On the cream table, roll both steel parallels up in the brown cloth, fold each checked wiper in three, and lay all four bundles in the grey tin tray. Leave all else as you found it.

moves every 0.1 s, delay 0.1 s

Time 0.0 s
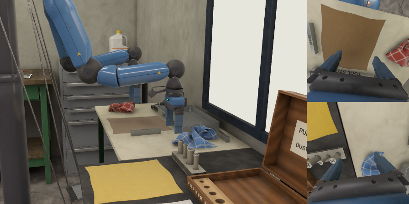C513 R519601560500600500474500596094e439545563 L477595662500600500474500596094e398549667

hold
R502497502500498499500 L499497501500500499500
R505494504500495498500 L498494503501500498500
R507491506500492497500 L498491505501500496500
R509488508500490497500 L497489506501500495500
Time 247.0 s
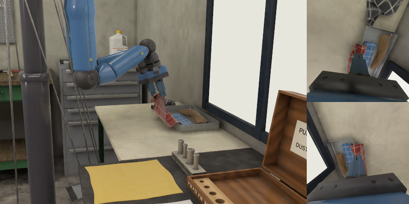C513 R511582623532594508409533476002e434552571 L502594679532595508591467525002e405552676

R485516495499500503500 L489512497499500502500
R483514495 L486510496499500503500
R480512494499500502500 L484508495
R478511493499500503500 L483507495500500502500
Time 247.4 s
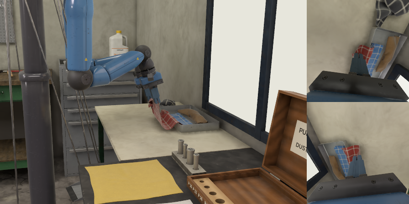C513 R505588621529595507408530475002e429552567 L498599678528596507592471526002e401552676

R478509493 L481506494500500503500
R478507493500500502500 L480505493499500503500
R478504493500499502500 L481502494
R478502493 L481500494
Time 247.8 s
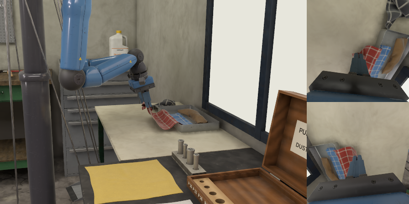C513 R495593619526596507407527475002e423551561 L489601676525597507593474526002e395552676

R477501493499500501500 L480499494500501501500
R476500492 L478498493
R476500492500500501500 L478498493499500501500
R477500493500500501500 L478497493
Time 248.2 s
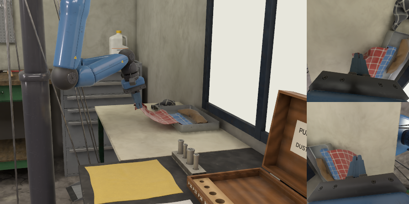C513 R484593615525597506407526475002e418549553 L479601673524597506594475525002e386550678

R479500494 L480497494
R481500494500500501500 L482498495
R484500495 L486498495500500501500
R488500496 L489498497
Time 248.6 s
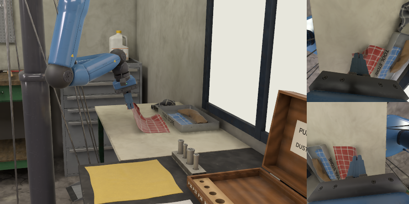C513 R475593613524597506406525475002e415546545 L471600671524597506594476526002e378548680

R494500498 L494499498
hold
hold
hold
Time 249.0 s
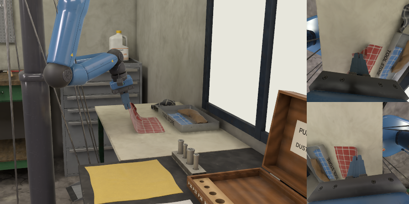C513 R472593612524597506406525475002e415545542 L468599670523597506594476526002e376547681

hold
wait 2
R503496501500501501500 L503499502500501500500
R507493503499502501500 L506497504500502501500
R511491505499502502500 L508496505500502502500
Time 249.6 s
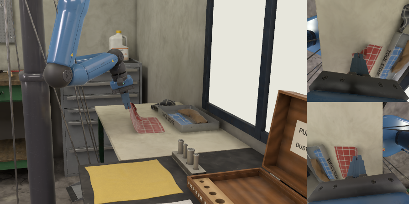C513 R472592612523597506406524476002e415545543 L468599670523597506594476525002e376547681

R513489506499502502500 L510495506500503502500
R514488507499503502500 L511494507500503502500
R515488507499504502500 L512494507499503502500
R517488507500504502500 L513495507499504502500
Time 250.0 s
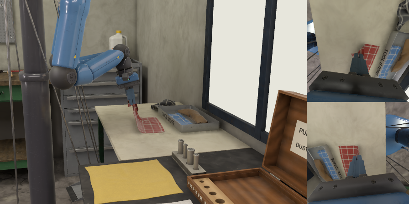C513 R478588615521598504405521479002e418548551 L473597673520598505595479521002e382549678

R517490506500503502500 L514496506500504502500
R517493506499503502500 L514497506500503502500
R518495506499503502500 L514498506500502502500
R519498505499502502500 L515500504500501502500
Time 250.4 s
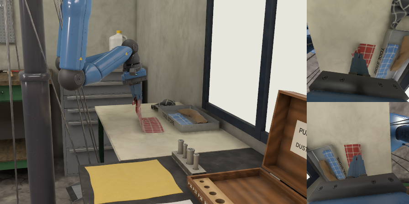C513 R486584617518598503403518484002e423551560 L479595675518598503597482516002e390551676

R520500504499501503500 L517501503500501502500
R520502504500500503500 L517503503499501503500
R519504503500500503500 L516505503499500503500
R518507503499500503500 L516507503500500503500
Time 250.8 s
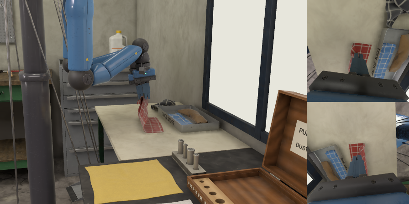C513 R495583619514599502402514485002e430552568 L486596677514599502598486514002e399552676

R516511503499500503500 L515509503500500503500
R515513503499500503500 L515511503499500503500
R515514503499500503500 L514512503499500503500
R515514503500500502500 L514512503500500503500
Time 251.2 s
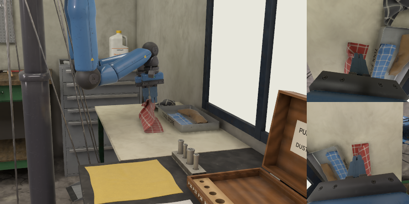C513 R501587620509600501402509485002e436552573 L492600677510600502598490515002e409552676

R514513503500500502500 L514512503500500503500
R514512502499500503500 L514513502
R514512502499500503500 L514513502499500502500
R513512503500500503500 L514513503499500503500
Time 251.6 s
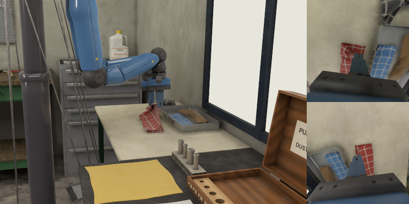C513 R509594621504600500401504485002e442552577 L500606679505600501599495515002e417551676

R512511502500500502500 L513512503500500503500
R509509501500500501500 L510510502500500502500
R507506501500500501500 L507507501
R503503501 L504503501
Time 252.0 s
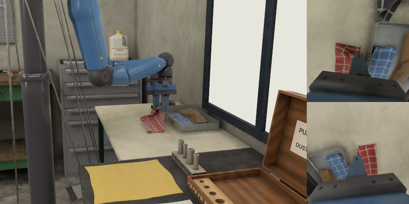C513 R514599622501600500401501485002e447551580 L505612679500600500599500515002e425550676

L501500501500500500500
L499500500
hold
hold
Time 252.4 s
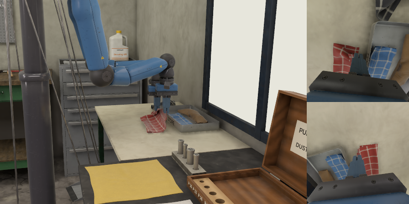C513 R515600622500600500401500485002e448551580 L506613680500600500599500515002e426550676

hold
R498502499500500498500 L499500500500500501500
R497504499501500495500 L498501500
R495504499502500492500 L497501500499500502500
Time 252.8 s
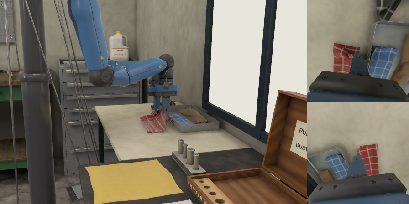C513 R515601622503600500401503485002e447551580 L506613680500600500599500515002e426550676

R494505499502500490500 L497501499
R493506499502500489500 L497501499500500502500
R493507499502500490500 L496502500500500502500
R493507499502500491500 L496501500499500502500
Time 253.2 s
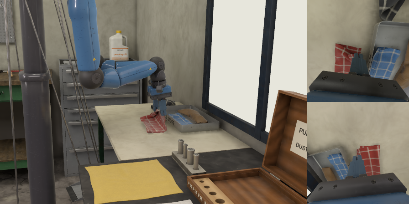C513 R512604622518598502403518485002e438552575 L505614679497600500599503515002e427550676

R493506499502500491500 L496501500499500503500
R493507498502500491500 L497502500499500503500
R492507498502500491500 L497502500500500503500
R492506499501500491500 L496501499500500503500
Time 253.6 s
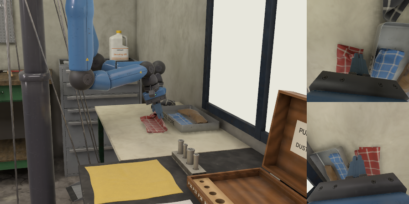C513 R509606622530595505406530486002e430552568 L503614680493600499599507515002e428549677

R492506499501500491500 L496501499499500503500
R492507498502500492500 L496502500
R491507498502500492500 L496502500500500502500
R491507499502500491500 L495502500500500502500
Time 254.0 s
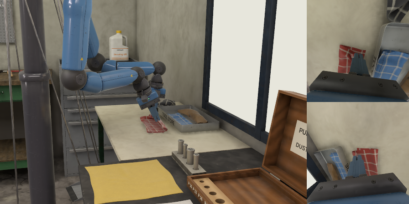C513 R505610621543590506411544487002e424551562 L501615679489599498598511515002e428549677

R492507499502500491500 L496502500
R492507498501500492500 L495503499500500501500
R492507498501500492500 L495503499
R492507499502500492500 L495503500
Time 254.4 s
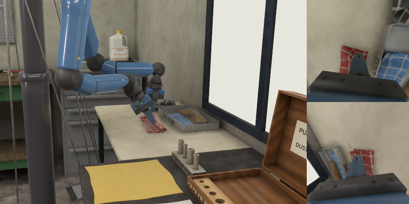C513 R502613621555583508418555487002e421550555 L499617679487599498598513515002e428549677

R492507498502500492500 L495503500
R493506499501500493500 L496504500500500501500
R493507499501500493500 L497504500
R494507499501500494500 L499505500500500497500
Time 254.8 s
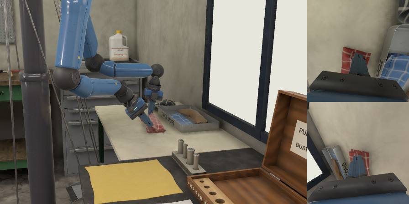C513 R498616620564576509425565489002e420548550 L498618679486599498598514515002e426550677

R494506498501500495500 L501506500501500493500
R495505499501500496500 L501506500502500491500
R496504499501500496500 L501505500502500492500
R497502499 L501503500501500495500
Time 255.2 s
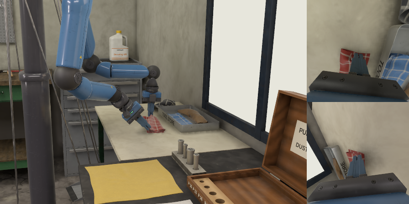C513 R496619620570571511430571490002e422548547 L498621679497600500599503515002e421551676

R499501499
hold
hold
L500500503
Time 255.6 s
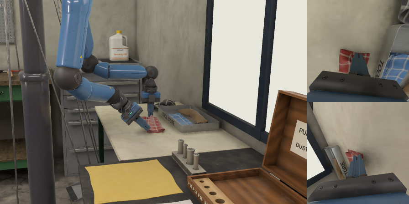C513 R495619620571570511431572490002e422548547 L498621679500600500599500515002e419551676

L500499505
L499499505
L499499506
L499500507500500500500
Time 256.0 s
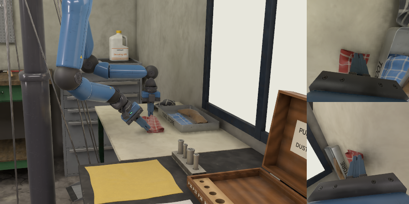C513 R495619620571570511431572490002e422548547 L498621681500600500599500515002e419551676

L499501507
L498501506
L498501506501500500500
hold
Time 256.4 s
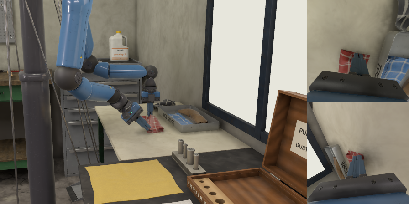C513 R495619621571570512431572490002e422548547 L497621683500600499599500515002e419551677

hold
L500501503
hold
R500500500500500500500
hold
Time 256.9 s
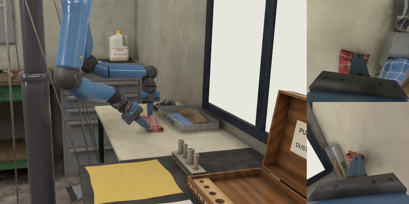C513 R495619621571570512431572490002e422548547 L497621683500600499599500515002e418551677

hold
hold
R499501495498501500510
R499501493498501500508
R499501494498501500500
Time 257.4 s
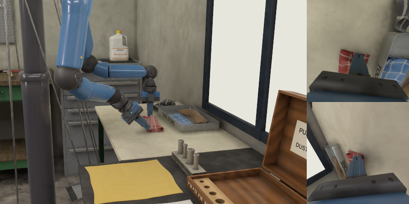C513 R495619621571569512431572490002e422548547 L497621683500600499599500515002e418551677

R499501495
R499499499499501500500
R499499499499501500500
R497498500
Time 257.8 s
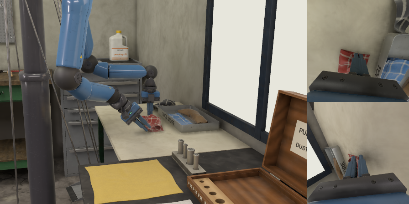C513 R495619619571570510431572489010e422548546 L497621684500600500599500515002e418551677

R494497499499500501500
R493496498499500502500
R493494499500500503504
R494491500499500506500
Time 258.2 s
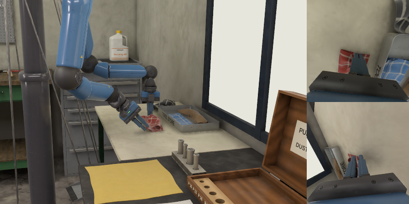C513 R493618619570571509430570489010e423547545 L497621684500600500599500515002e418551677

R495488501498500509500
R495487500498500510500
R496488500498500509500
R498493500499500506500
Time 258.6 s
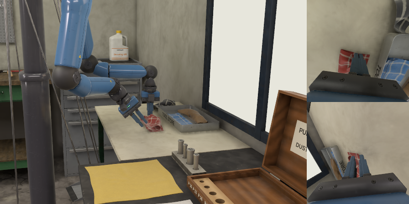C513 R490613619561579508422561488014e421547544 L497621684500600500599500515002e418551677

hold
hold
hold
hold
L499500500500500501500
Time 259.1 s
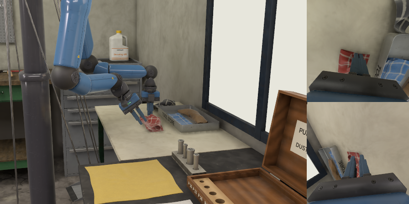C513 R490611619556582507419557487014e420547545 L497621684500600500599500515002e418551677

L499500500499500502500
hold
L500501500500500501510
L500501500500500501500
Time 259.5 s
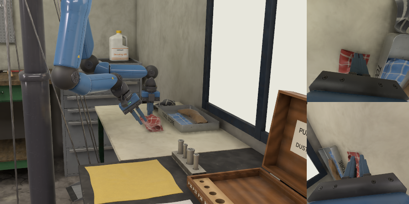C513 R490611619557582507419557487014e420547545 L497621684498600499599502515002e419551677

L500500500
hold
L499499500500500500505
L496500499
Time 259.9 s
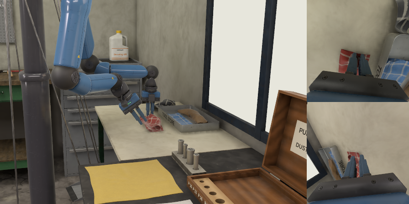C513 R490611619557582507419557487014e420547545 L497621684497600499599503515017e420551677

L495501499500500500505
L496500499
L497500500500500500504
L497500500
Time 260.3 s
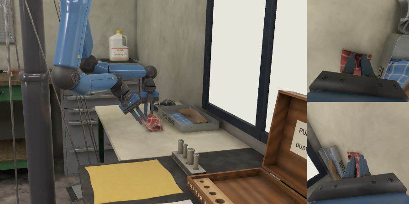C513 R490611619557582507419557487014e420547545 L495621683497600499599503515026e418551677

L498500500500500500505
L498501499
L497501499500500500505
L497500499
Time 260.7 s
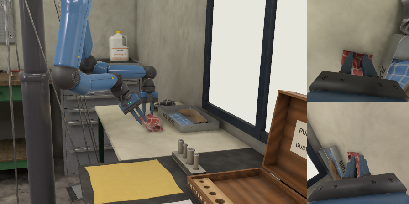C513 R490611619557582507419557487014e420547545 L494622683497600499599503515031e417551677

L497499500
L497500500
hold
L499501499
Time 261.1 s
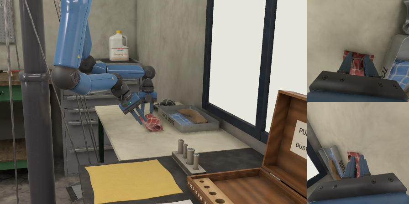C513 R490611619557582507419557487014e420547545 L493622683497600499599503515036e416552676

hold
hold
hold
R500500502
R499501505
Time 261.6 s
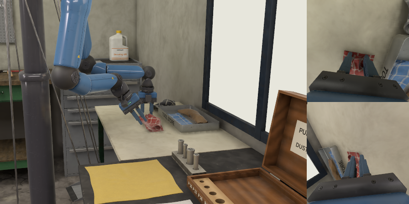C513 R490611619557582507419557487014e420547545 L493622683497600499599503515036e416552676

R499502507
R500501506
R500501503
hold
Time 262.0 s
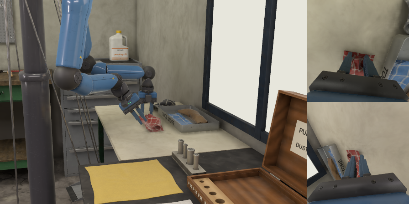C513 R490612622557582507419557487014e422548547 L493622683497600499599503515036e415552676

hold
R499499500500500500486
hold
R500500500
hold
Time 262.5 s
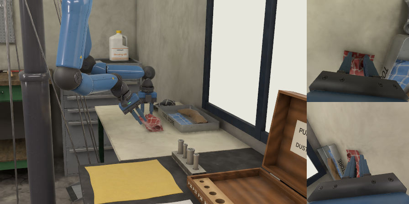C513 R489612622557582507419557487014e422548547 L493622683497600499599503515036e416552676

hold
hold
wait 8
R501497500501502503510 L500496500
R501494499503504506500 L500492500
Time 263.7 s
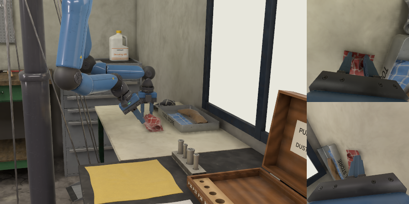C513 R489612622557582507419557487000e422548547 L493622683497600499599503515036e416552676

R501491500505505509500 L500489500
R502490500505506511530 L500488500
R503492500505507510500 L500489500
R503493501504508509500 L499490500500499500500
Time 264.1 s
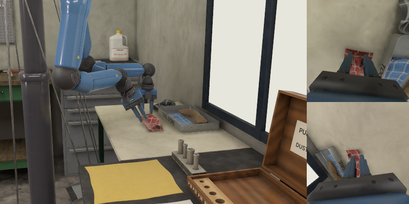C513 R490609621548587509413548496015e420548549 L493618683497600499599503515036e415552676

R504494501503511508500 L499490500500498500500
R505495500502514507500 L499490500500496500500
R506495501502515507500 L500490500500494499500
R506495501502515508500 L499491499500492500500
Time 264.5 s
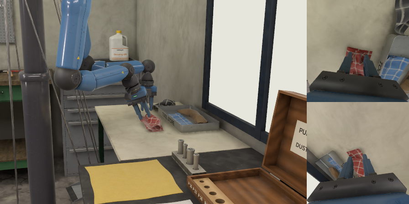C513 R492606621536593507408535515030e420550555 L493613683498600499598502518036e414552676

R507495501502516508500 L498491499501490500500
R507496501502516508500 L499491499501490499500
R507496502502516508500 L498492499500489499500
R507495502501516508500 L498492499500489500500
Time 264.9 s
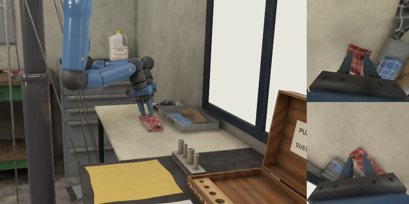C513 R495604622527596504410524536030e425551562 L492609683499600500595501530036e413552676

R507496502501515507500 L498493499500489500500
R506497502502514507500 L498494499500489500500
R505497502502512506500 L498494499501490499500
R505497502501510505500 L498494499501492499500
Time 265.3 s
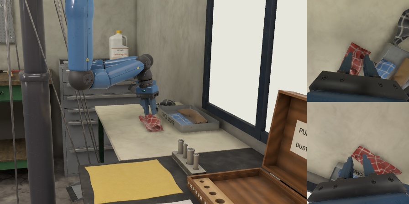C513 R498602623515599502420511559030e430552568 L491606682499600499588501548036e412552676

R504497501501509504500 L498495499500493500500
R503498501501507503500 L499496499500495500500
R501499500500503502500
L500500500500499500500
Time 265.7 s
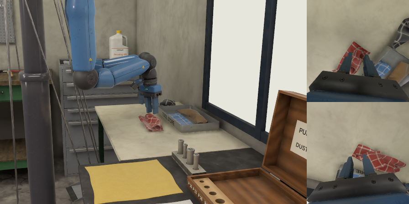C513 R500601623509600502429505570030e433552571 L490604682500600500582500557036e411552676

hold
hold
R499500501500498498490 L500500500500501500492
R497501501500495497500 L501501500500502500500
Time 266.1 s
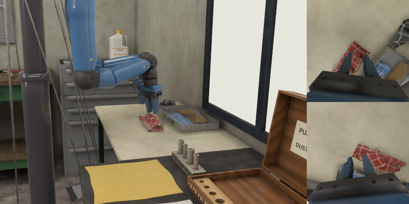C513 R500601623508600502429505570030e434552571 L490604682500600500581500558036e411552676

R496501501501493496500 L501501500500503500500
R495501502501493495500 L500502500500503500500
R494501502500492495500 L500502500500504500500
R494501502500490494500 L500502500500504500500
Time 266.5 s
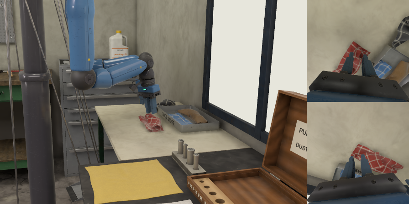C513 R498602624514599503423509564020e431552569 L491604682500600500584500555028e411552676

R493502501500490494500 L501502500500504500500
R493502502501489493500 L501502499500504500500
R493502502501488493500 L501503499500504500500
R493501503500488493500 L501503500500505500500
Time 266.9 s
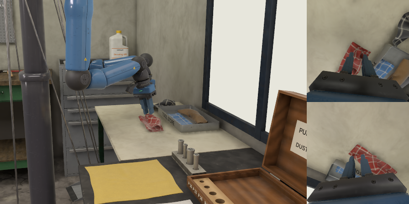C513 R495602625523597506415517551020e427552564 L491605682500600500587500549028e411552676

R492502503500488492500 L501503500500505500500
R492502503501488492500 L501503500500505500500
R493502503501487492500 L501503499500505500500
R493502504501487492500 L501503499500505500500
